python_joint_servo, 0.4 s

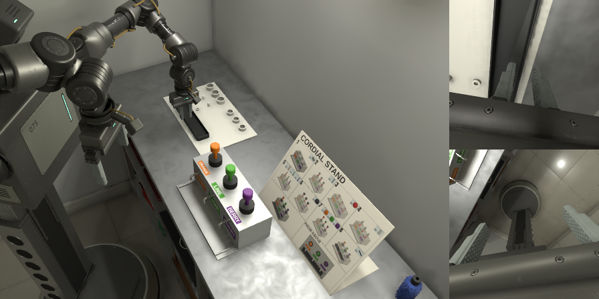R joints 162 17 -125 116 -49 57 -171, 381 -141 510, 0 0 -100, 0 -100 0, 110. L joints 95 81 -124 115 -63 -12 71, 327 519 67, -1 0 -100, -77 -64 0, 26. Torso joints 846. Base. Camera 752 -681 1171, -15 68 -72, 98 21 0
right.servo_j([2.832, 0.294, -2.187, 2.029, -0.849, 0.996, -2.983])
right.gripper.move(0.110)
left.servo_j([1.650, 1.416, -2.161, 2.014, -1.103, -0.201, 1.237])
left.gripper.move(0.026)
torso.move(0.846)
base.move(0.000, 0.000, 0.000)

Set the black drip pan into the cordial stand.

left.servo_j([1.505, 1.379, -2.132, 1.953, -0.986, -0.235, 1.197])
